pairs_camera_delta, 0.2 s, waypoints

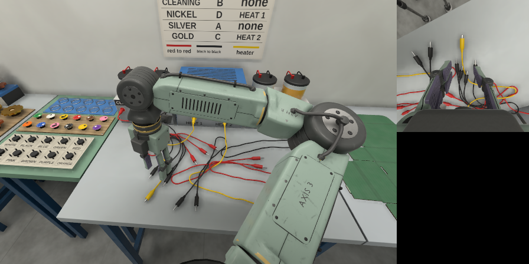R -120 100 525, -1 77 64, -89 -30 34, 48. Base. Camera 1301, 0 -75 -66

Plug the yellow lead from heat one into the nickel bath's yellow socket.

position x=-2 y=+7 z=+1 rotation rx=-0.3 ry=-0.1 rz=+0.1 | base forward=+0 left=+0 turn_left=+0.0
